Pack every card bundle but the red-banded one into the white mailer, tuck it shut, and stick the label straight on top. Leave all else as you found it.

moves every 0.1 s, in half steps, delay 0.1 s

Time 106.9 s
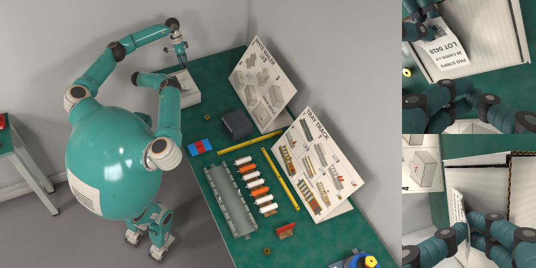C554 R461876600575557533448582477000t500492644i512505646m488505646e460808530 L473860618524595479502521598000t500506645i512496646m488497646e394811594

hold
R501500501 L501502499
R503500506 L507516487
R504500507501498501500 L513534471
L519552460
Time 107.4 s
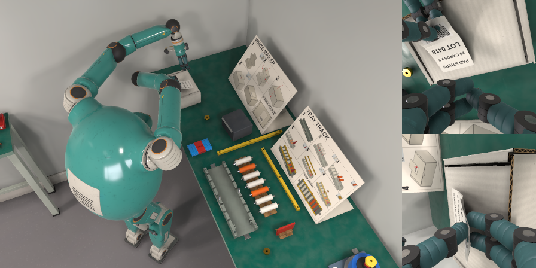C554 R462876601575557534448582477000t500492644i512505646m488505646e460808530 L474863615524595479502521598000t500506645i512496646m488497646e393813594

L520560458
R499500501 L513556471
L505544489
L501526499
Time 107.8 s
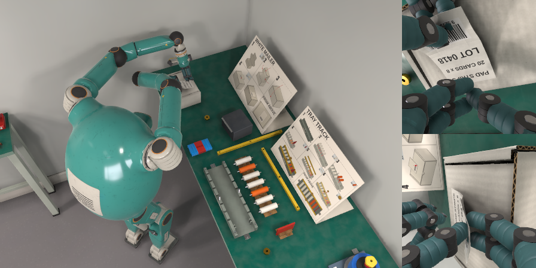C554 R462876601575557535448582477000t500492644i512505646m488505646e461808530 L477876609524595479502521598000t500506645i512496646m488497646e394820593

hold
hold
hold
L500504500
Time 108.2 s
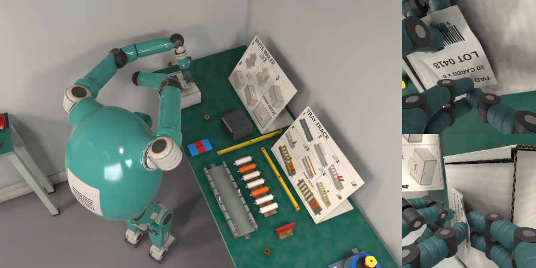C554 R462876601575557535448582477000t500492644i512505646m488505646e460808530 L477876609524595479502521598000t500506645i512496646m488497646e394820593

L500510500
L500514500
L500514500
L499514501
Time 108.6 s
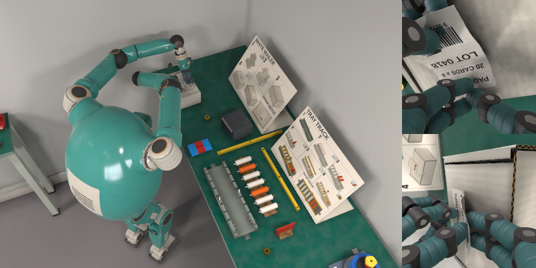C554 R462876601575557535448582477000t500492644i512505646m488505646e460808530 L477878609525595479503521598000t500506645i512497646m488497646e394821593

Lt500497499i500502499m500503499
Lt500494497i500505498m500505498
Lt500493497m500506498
hold
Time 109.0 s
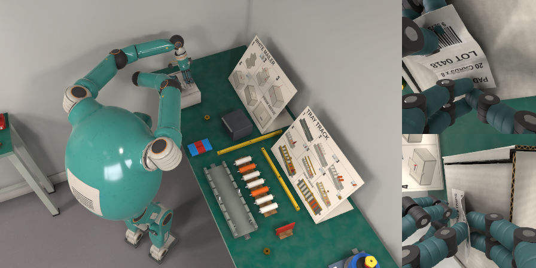C554 R462876601574557535448582477000t500492644i512505646m488505646e460808530 L477878609525595479503521598000t500505644i512497645m488498646e394821593

L499510501
hold
R501498501t500504498i500498499m500498499 Lm500505497
R503494503t500501500i500499500m500499500
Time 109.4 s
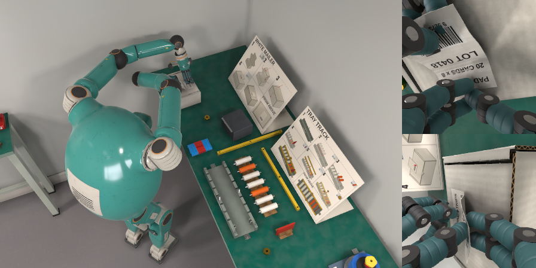C554 R462876601575557535448582477000t500492644i512506646m488505646e460808530 L477878609525595479503521598000t500504644i512497645m488498646e394821593

R503494503t500498500i500502500m500502500 L499508501
Rt500497500i500503500m500503500 L499506501
Rt500496500i500504500m500504500
Rt500496500i500506500m500507500
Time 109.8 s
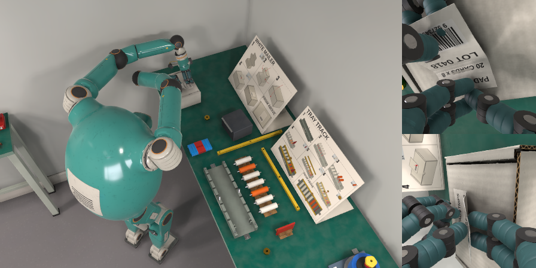C554 R462875601575557534448582477002t500489645i512508646m488508646e461808530 L477878609524595479503521598000t500504644i512497645m488498646e394821593

Rm500508500
Rt500498501i500504501m500508501 Lm500505498
R500500500t500498501
Ri500501501m500504501
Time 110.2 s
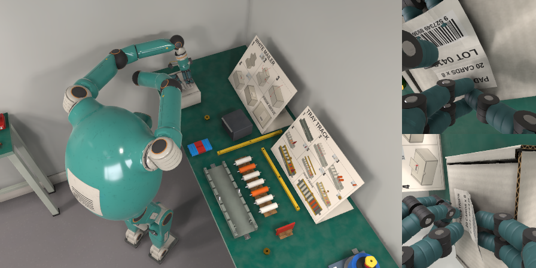C554 R462875601575557535448582477013t500485646i512514647m488515646e461807530 L477878609525595479503521598000t500504644i512497645m488497646e394821593

Ri500501500 L499508501
L496508507
L493508516
L496508507t500500501i500501500m500501500
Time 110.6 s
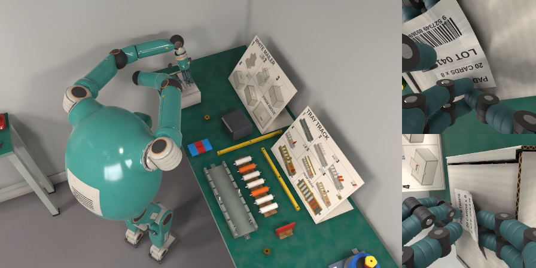C554 R462875601575557535448582477014t500485646i512515647m488516647e461807530 L477878610525595479503521598000t500504644i512496646m488497646e394821593

Rm500501501 L507508484t500501500
Ri500499500 L506508479t500500499i500501500
L498508493t500496498i500503499m500504498
L493508507t500493497i500505498m500506497
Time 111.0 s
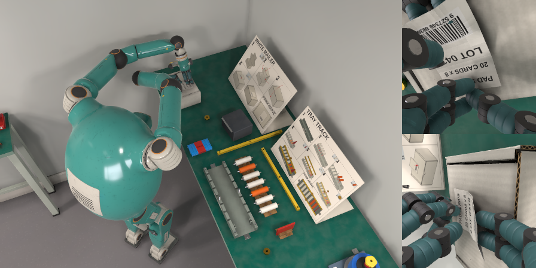C554 R462875601574557535448582477013t500485646i512514647m488515647e461807530 L477878608525595479503521598000t500506644i512497645m488497646e394822593

hold
Rm500501500 L495508506
hold
hold
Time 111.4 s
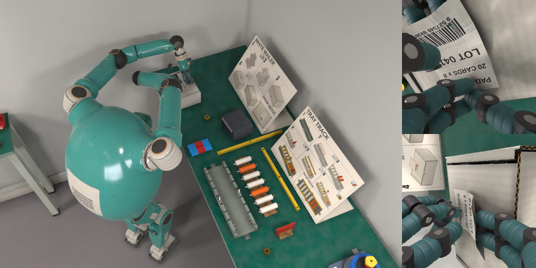C554 R462875601574557535448582477013t500485646i512514647m488515647e461807530 L477878608525595479503521598000t500504644i512497645m488498646e393822593

hold
R497500500
R493500499
R490500496 Lt500500501i500501500m500501499
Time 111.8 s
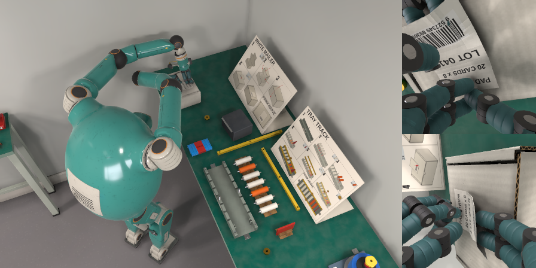C554 R462875601575557534448582477013t500485646i512514647m488515647e461807530 L477878608525595479503521598000t500504644i512497645m488498646e393822593

R487498496m500500499 Lt500500501
R483498495m500500499 Lt500499500m500501500
R474498492 Lt500497498i500504499m500504498
R463494487m500499499 Lt500495497i500506498m500506497
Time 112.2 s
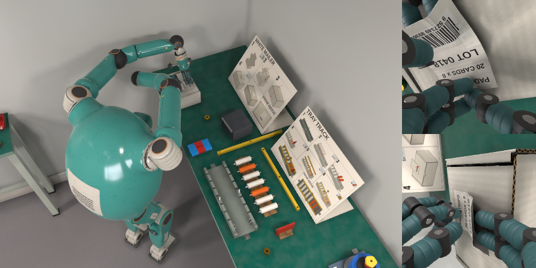C554 R460875600575557534448582477013t500485646i512514647m488515647e459807530 L476878609524595479502521598000t500504644i512496645m488496646e393821593

R458488483 Lm500506497
R464486483
R467488485e480484501
R480492492
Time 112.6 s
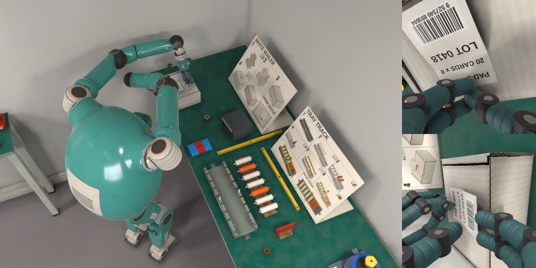C554 R451872596574557535448582477013t500485646i512514647m488515646e456805531 L477878609524595479503521598000t500504644i512497645m488497646e393822593

hold
hold
Lt500497499i500503500m500503499
Lt500500501i500501500m500501500
Lt500500501
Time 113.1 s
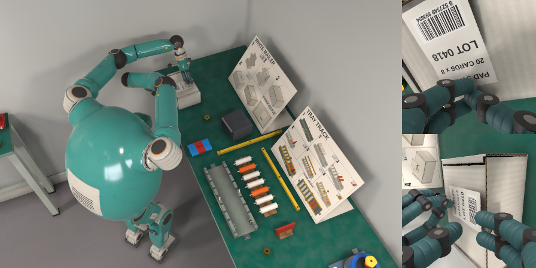C554 R450872596575557535448582477013t500485646i512514647m488515646e455804531 L476878609524595479502521598000t500505645i512497645m488497646e393822594

Lt500499499i500501500
R501502501 Lt500499499
hold
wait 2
L490508496
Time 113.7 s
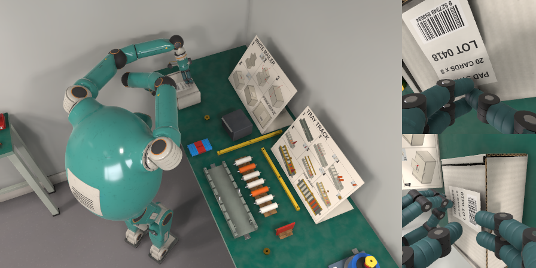C554 R451872596575557535448582477013t500485646i512514647m488515646e455804531 L476878609524595479502521598000t500505644i512497645m488497646e393822594

L474508489
L459508491
L453508503t500496498i500503499m500504498
L466508498t500493497i500505498m500506497
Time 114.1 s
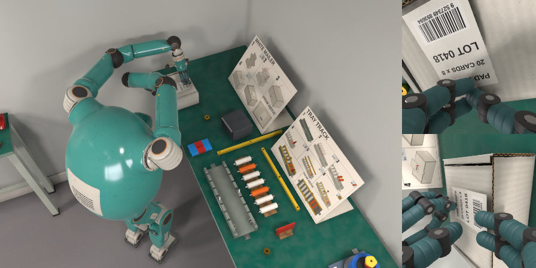C554 R451872596574557535448582477013t500485646i512514647m488515646e455804531 L470878608525595479503521598000t500505644i512497645m488497646e385822596

L494508475
L501506458i500504499
L487506455
L468506476
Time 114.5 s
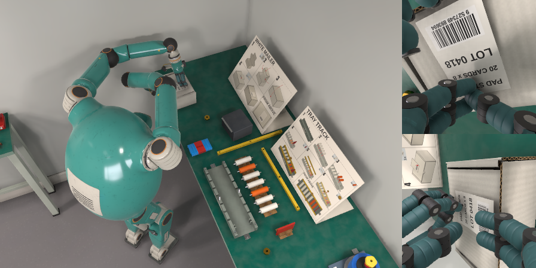C554 R451872596574557535448582477013t500485646i512514647m488515646e455804531 L469878602525595479502521598000t500505644i512499645m488498646e381823597

L461506504
L464508527m500505498
L473506538
L481506532
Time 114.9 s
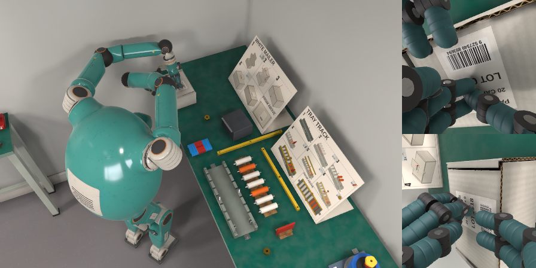C554 R450872596574557535448582477012t500485645i512514647m488515646e455804531 L462878603525595479503521598000t500504644i512497645m488498646e375823598

L488506519
Rt500497501
Lt500497499i500503499m500503499
Lt500499500i500501500m500501500
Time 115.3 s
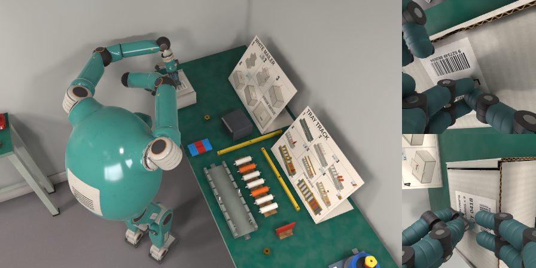C554 R450872596574557535448582477011t500487645i512514647m488515646e455804531 L460878606524595479502521598000t500505645i512497646m488497646e374823598

R498496496t500487501i500508500m500508500 L497498503t500499500
R494490489t500485500i500509499 L497482503
R487480476t500484500 L500458506t500501499i500499500m500500499
R479472464t500489500i500504500 L507436512t500507500i500493501m500493500
R478472463t500500501 L512426522t500513501i500487501m500487500
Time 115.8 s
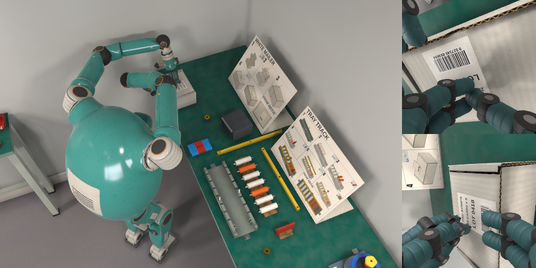C554 R448869592575557535448582477033t500472645i512522646m488522646e456800530 L460872608524595479502521598000t500506644i512497646m488497646e375818599

R484478471t500505500 L514426529t500514501i500484500m500484500
R490488482t500506500 L514438529i500489500m500488500
L512454522t500505500
R499500499 L507472512
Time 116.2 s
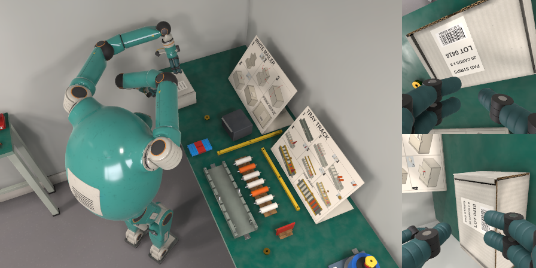C554 R445864587574557535448582477031t500475645i512523647m488523646e457797530 L463857614524595479503521598021t500520645i512482646m488482646e381811598

L503490506i500499500
L501498501
hold
hold
R490496485 L492514485t500495500i500505500m500504500
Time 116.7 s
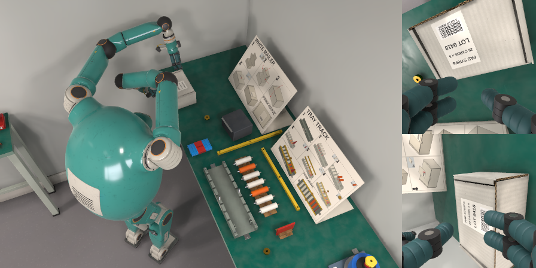C554 R445864587574557535448582477030t500476645i512523647m488523646e457797530 L464855615524595479503521598024t500521645i512480646m488480646e382810598

R478492468 L486528468
R472488463499500499500 L483538457501500499500t500495500i500505500m500504500
R475490465e483478495 L480542451t500495500i500505500m500504500
R485494478e484480496 L480548448t500495500i500505500m500504500
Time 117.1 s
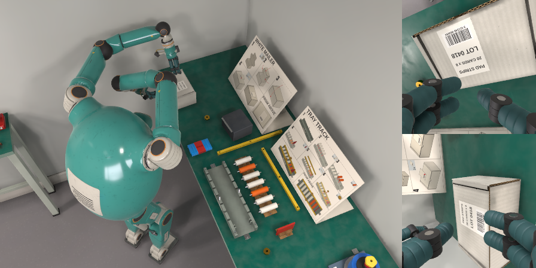C554 R440862581574557535448582477030t500476645i512523647m488523646e455794530 L461861607525595480503520598014t500516645i512485647m488484646e374815599

R494498492 L480548451t500495500i500505500m500504500
L486548465t500495500i500505500m500504500
L494540480500500500500t500495500i500505500m500504500
L498538493t500495500i500505500m500504500
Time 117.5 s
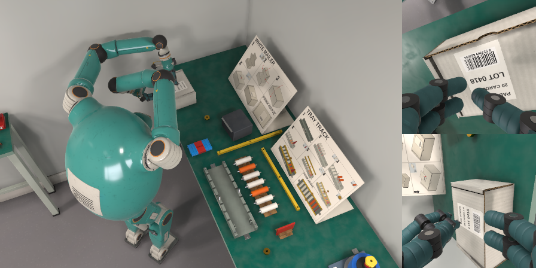C554 R439862579575557535448582477030t500476645i512523647m488523646e454793529 L457871598525595480503520598003t500510645i512491647m488488646e369820599

L499534499t500496500i500504500m500504500
L500520500m500504500
L500506500m500504500
Lt500498499i500502499m500501500
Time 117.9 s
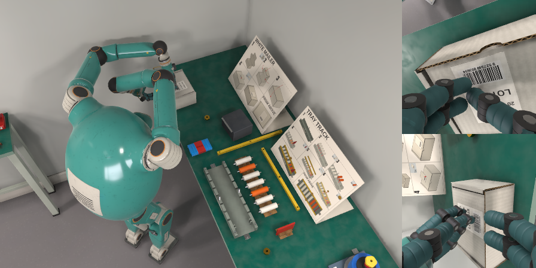C554 R439862579575557534448582477030t500476645i512523647m488523646e454793529 L457877598525595480503520598000t500506646i512495647m488493646e369822599

Lt500494498i500505498m500503499
Lt500492496i500507497m500504498
Lt500495497i500505498m500503498
Lt500499499i500502499m500500499
R499500499 Lt500498499i500503499
hold
Lm500501500
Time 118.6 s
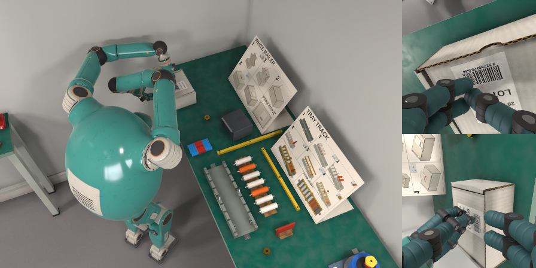C554 R439862579575557534448582477030t500476645i512523647m488523646e454793529 L457877598525595480502520598000t500504645i512496647m488494646e369822599

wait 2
L500504500
L500510500
L500514500
L500512500
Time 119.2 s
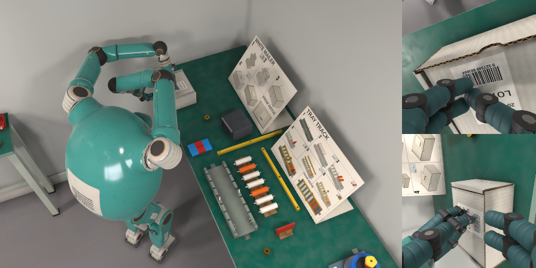C554 R439862579575557534448582477030t500476645i512523647m488523646e454793529 L457878598525595480502520598000t500504645i512496647m488494646e369823599

L500508500
L500508500
hold
R501500501
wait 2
L496506510
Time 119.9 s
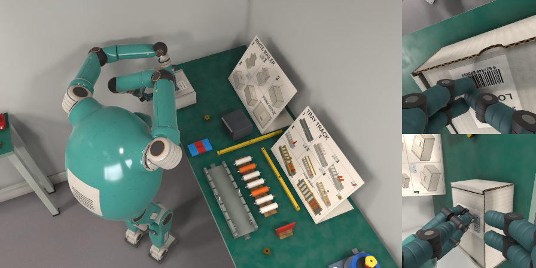C554 R439862579575557534448582477030t500476645i512523647m488523646e454793529 L457879598525595480502520598000t500504645i512496646m488494646e369823599

L489506523
L483504536
L481504540
L485504530
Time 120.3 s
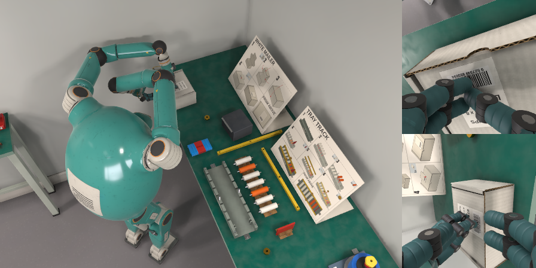C554 R439862579575557534448582477030t500476645i512523647m488523646e454793529 L455878604525595480502520598000t500504645i512495647m488494646e368823599

L492504514
hold
hold
L499486501
